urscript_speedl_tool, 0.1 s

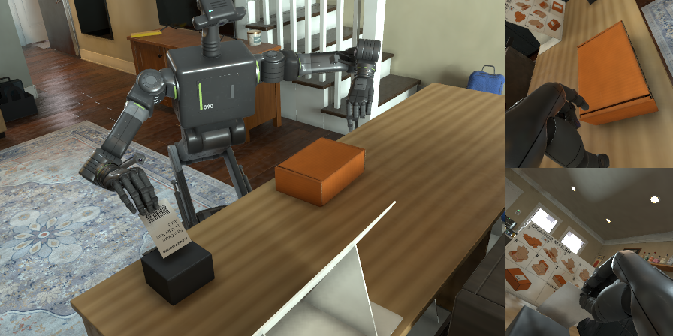R -256 552 856, 57 56 -60, 39 -83 -41, 0, tips 15 42 123, 20 52 125, 4 52 125, -12 45 121, -28 49 109. L 285 585 1342, 2 100 5, 38 -5 92, 48, tips 15 -3 124, 15 -90 126, 6 -43 75, -10 -40 66, -22 -39 60. Base. Camera 728, -3 48 88, 100 6 0

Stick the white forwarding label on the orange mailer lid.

speedl(in_tool([0.105, 0.007, -0.001, 0.00, 0.00, 0.00]), a=5) # right
rq_move(255) # right
set_thumb([0.000, 0.000, 0.000]) # right
set_index([0.000, 0.000, 0.000]) # right
set_middle([0.000, 0.000, 0.000]) # right
set_ring([0.000, 0.000, 0.000]) # right
set_little([0.000, 0.000, 0.000]) # right
speedl(in_tool([0.000, 0.000, 0.000, 0.00, 0.00, 0.00]), a=5) # left
rq_move(127) # left
set_thumb([0.000, 0.000, 0.000]) # left
set_index([0.000, 0.000, 0.000]) # left
set_middle([0.000, 0.000, 0.000]) # left
set_ring([0.000, 0.000, 0.000]) # left
set_little([0.000, 0.000, 0.000]) # left
set_base([0.000, 0.000, 0.00])
